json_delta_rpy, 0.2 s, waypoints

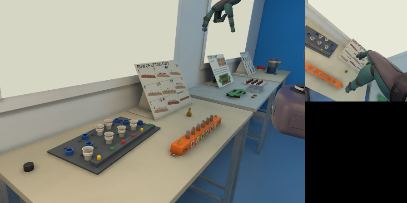R 427 -219 454, 0 0 -100, 100 0 0, 96, tips 15 -12 123, 23 105 124, 6 106 125, -10 40 69, -21 39 63. Base. Camera 129 728 418, 51 -81 -29, -84 -55 6

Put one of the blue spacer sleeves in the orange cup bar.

{"arm": {"position": {"x": 7.5, "y": 4.7, "z": -11.9}, "rotation": {"roll": 0.0, "pitch": 0.0, "yaw": -1.5}, "grip": 0.82, "thumb": {"thumb_x": 0.0, "thumb_y": 12.9, "thumb_z": 1.1}, "index": {"index_x": 0.1, "index_y": -15.2, "index_z": 1.2}, "middle": {"middle_x": 0.0, "middle_y": -12.5, "middle_z": 0.0}, "ring": {"ring_x": 0.2, "ring_y": 0.2, "ring_z": -3.3}, "little": {"little_x": 0.1, "little_y": 0.7, "little_z": -4.0}}}
